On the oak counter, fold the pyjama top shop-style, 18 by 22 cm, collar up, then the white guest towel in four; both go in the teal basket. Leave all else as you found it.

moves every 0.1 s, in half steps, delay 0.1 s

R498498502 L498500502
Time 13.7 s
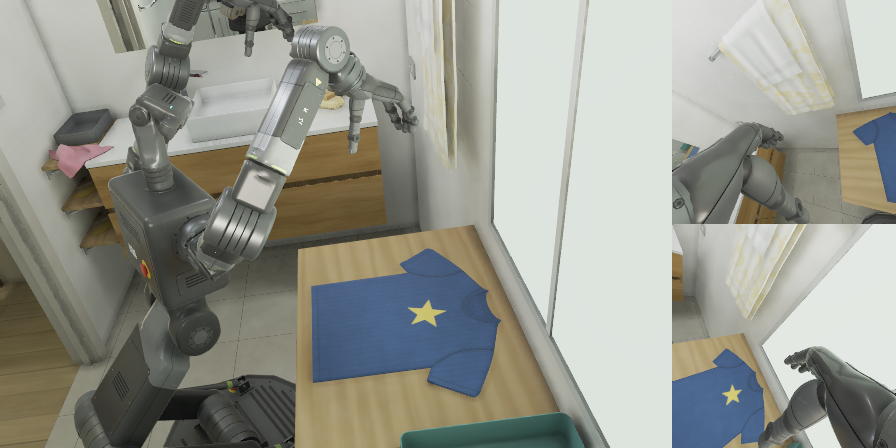C533 R501614485500600500581500559096t515488623i521606624m504606625r487607622l472604602e442619433 L447588571500600500419500441096t515512623i521394624m504394625r487393622l472396602e380597583

B499499496
B496496486
B492492473
B488488460
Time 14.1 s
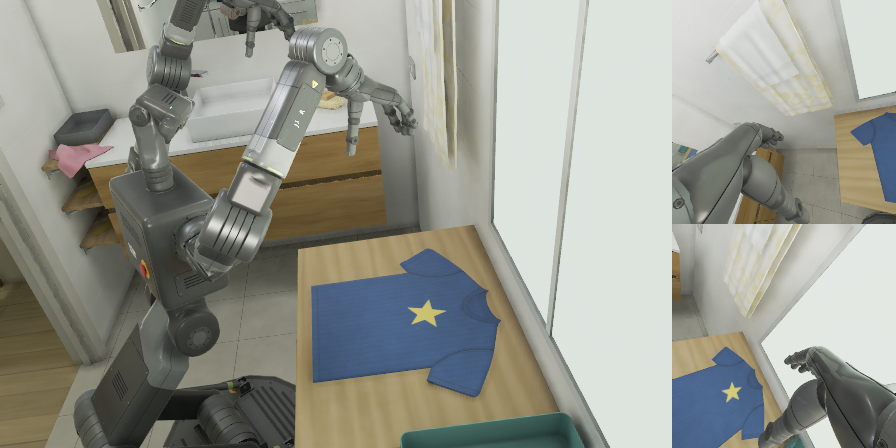C533 R500614481500600500582500557096t515488623i521606624m504606625r487607622l472604602e440619430 L448589568500600500418500443096t515512623i521394624m504394625r487393622l472396602e381597582

B485485449
B482482439
B480481432
B478480427
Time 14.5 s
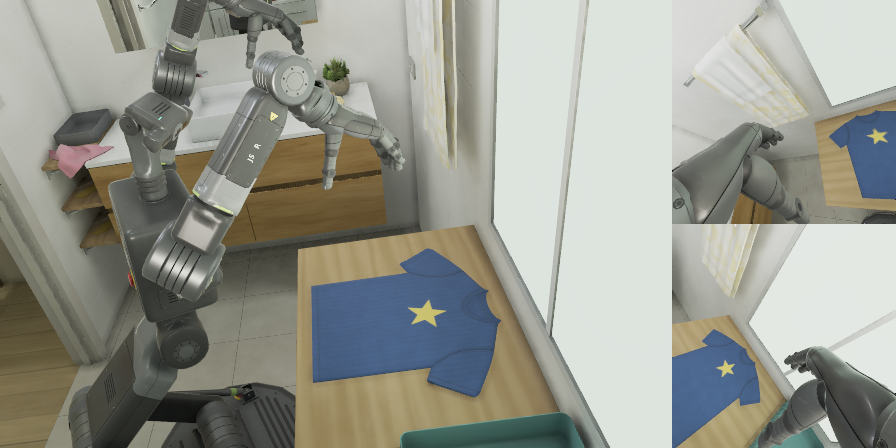C533 R489614449500600500590500543096t515488623i521606624m504606625r487607622l472604602e423619412 L452589543500600500410500457096t515512623i521394624m504394625r487393622l472396602e387597570

B477479425
B477479426
B478480428
B480481435
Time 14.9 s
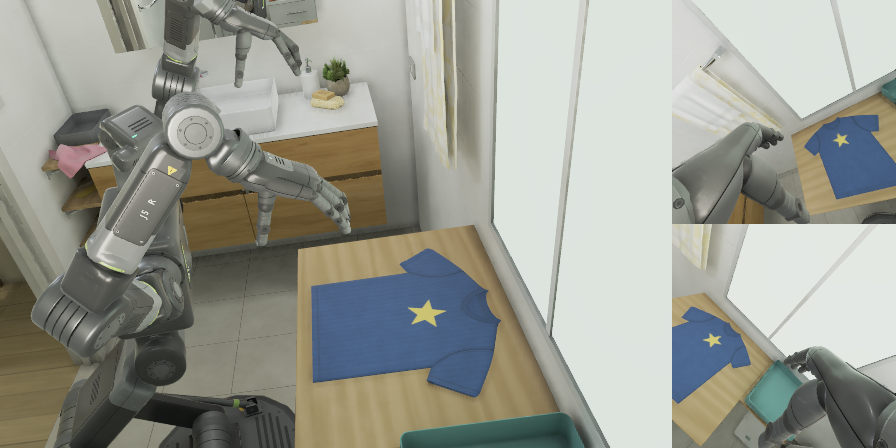C533 R465614411500600500598500521096t515488623i521606624m504606625r487607622l472604602e394619389 L450588511500600500402500478096t515512623i521394624m504394625r487393622l472396602e393597552

B483484443
B486487452
B490490465
B494493478
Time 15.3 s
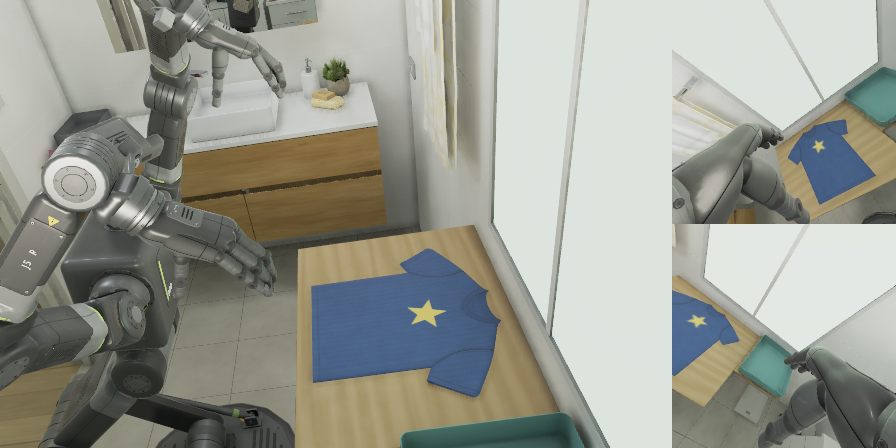C533 R442614387500600500600500505096t515488623i521606624m504606625r487607622l472604602e367619377 L444588488500600500400500495096t515512623i521394624m504394625r487393622l472396602e395597537

hold
hold
hold
hold
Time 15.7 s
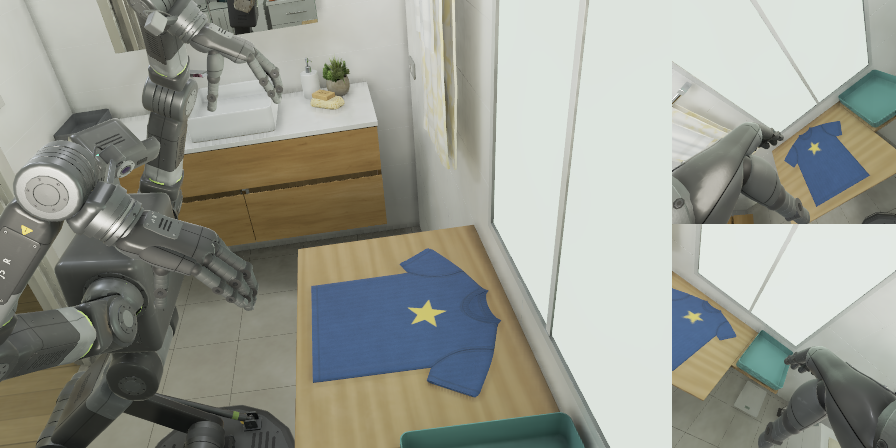C533 R439614384500600500600500503096t515488623i521606624m504606625r487607622l472604602e360619374 L444588485500600500400500497096t515512623i521394624m504394625r487393622l472396602e395597533

hold
hold
hold
hold
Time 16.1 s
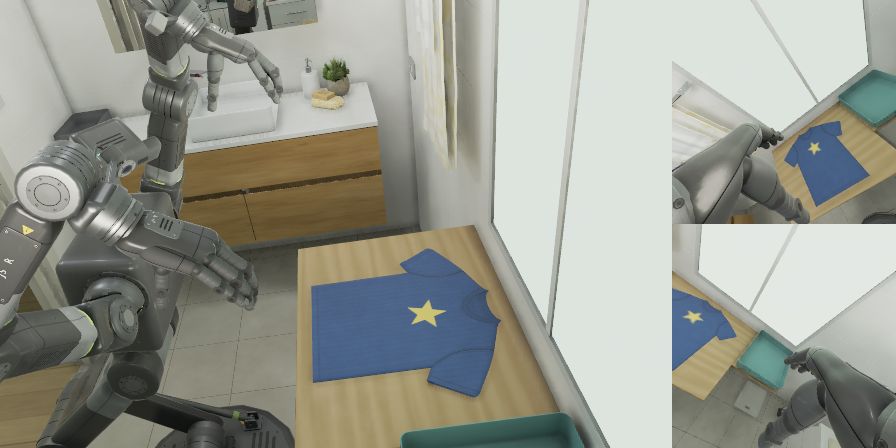C533 R439614383500600500600500503096t515488623i521606624m504606625r487607622l472604602e361619374 L444588485500600500400500497096t515512623i521394624m504394625r487393622l472396602e395597533

hold
hold
hold
R500500500
R500506496500502502500
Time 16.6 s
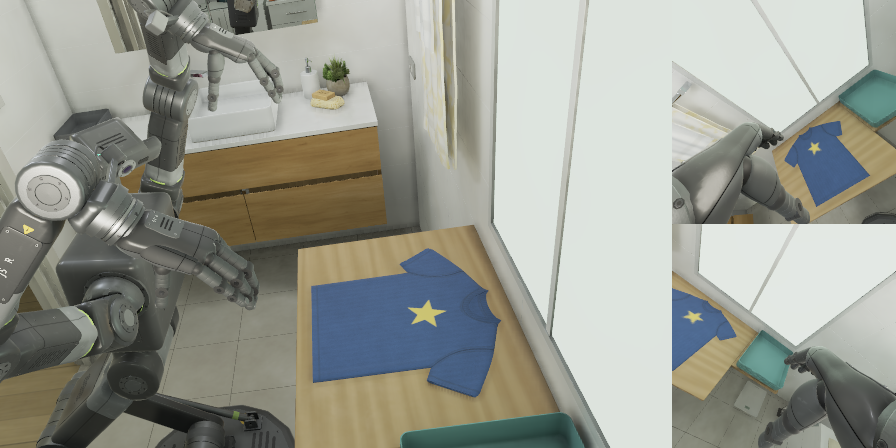C533 R439614384500600500600500503096t515488623i521606624m504606625r487607622l472604602e361619374 L444588485500600500400500497096t515512623i521394624m504394625r487393622l472396602e395597533

R497516488502504502500
R494528478502506504500
R493542468505508508500e488528481
R493556464507508509500e486534479
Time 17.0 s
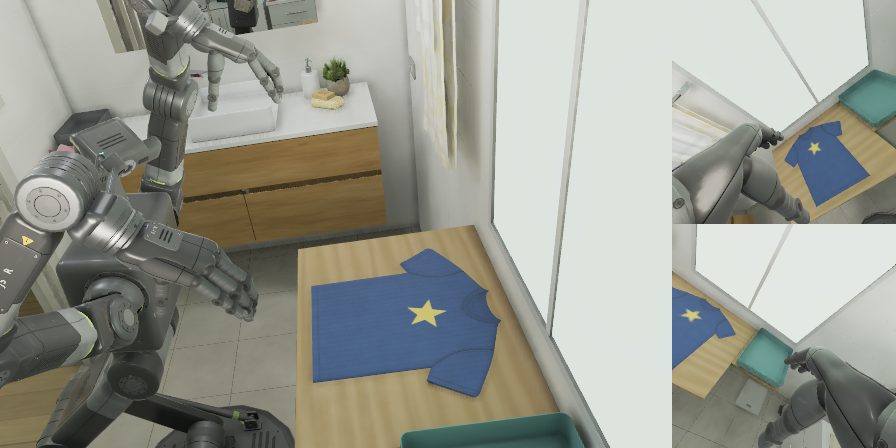C533 R438617381499600501600501500096t515488623i521606624m504606625r487607622l472604602e360622372 L444588485500600500400500497096t515512623i521394624m504394625r487393622l472396602e395597533

R493572460507508511500e486544473
R493586462507508513500e489556469
R495600466509508515500e493564466
R498612476509506517500e497570466
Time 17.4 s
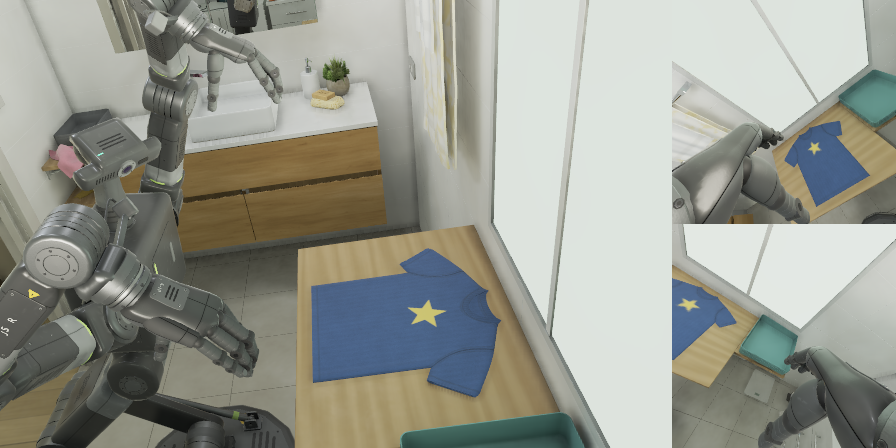C533 R436632373491599507599509494096t515488623i521606624m504606625r487607622l472604602e357630367 L444588485500600500400500497096t515512623i521394624m504394625r487393622l472396602e395597533

R503622490510502519500e505576467
R509630507510498521500e514580471
R514634525508494521500e524584474
R522634542506492522500e536584479
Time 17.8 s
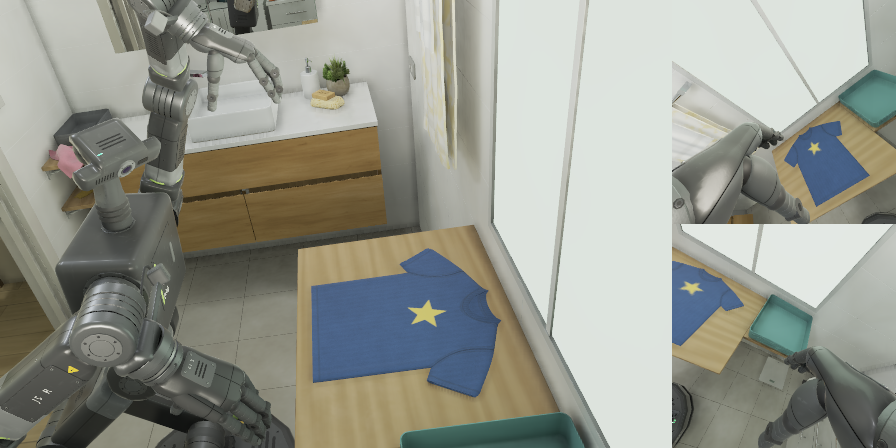C533 R436657370478596515597523493096t515488623i521606624m504606625r487607622l472604602e358646360 L444588485500600500400500497096t515512623i521394624m504394625r487393622l472396602e395597533

R527630562504490520500e545582484
R533622580501490516500e555580489
R540612595497490510500e566578499
R545602609492492505500e577570504
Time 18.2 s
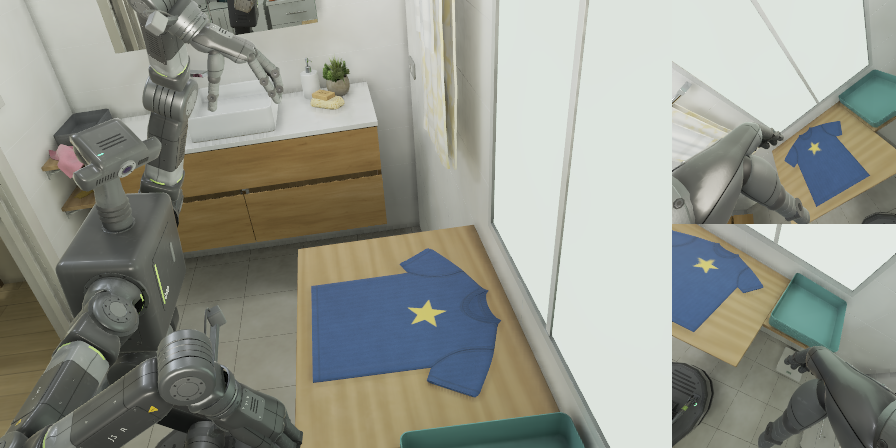C533 R441685381464592516593537501096t515488623i521606624m504606625r487607622l472604602e367663357 L444588485500600500400500497096t515512623i521394624m504394625r487393622l472396602e395597533

R548590620490494499500e581556513
R546570627489496491500e582542519
R539556629489496485500e582532525
R531544634490494481500e581522530
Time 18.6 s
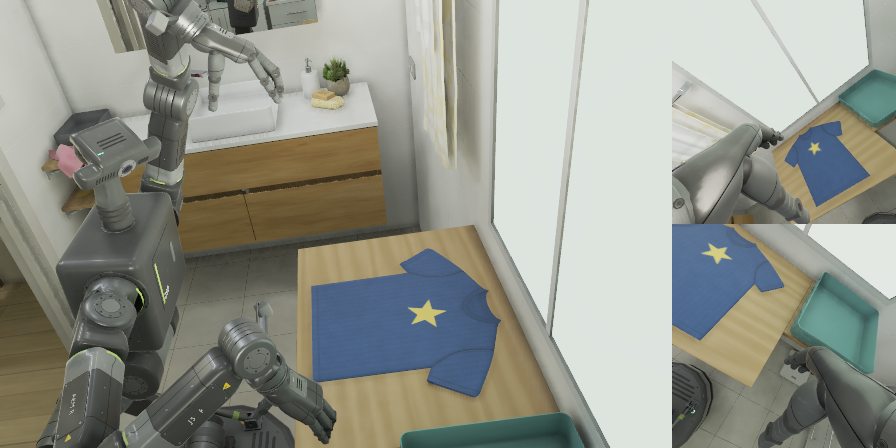C533 R451704405463593508593537503096t515488623i521606624m504606625r487607622l472604602e384676359 L444588485500600500400500497096t515512623i521394624m504394625r487393622l472396602e395597533

R523530631492492477500e577512532
R514520627496490474500e573504536
R505512616498488476500e565500533
R499506606500488476500e559492535
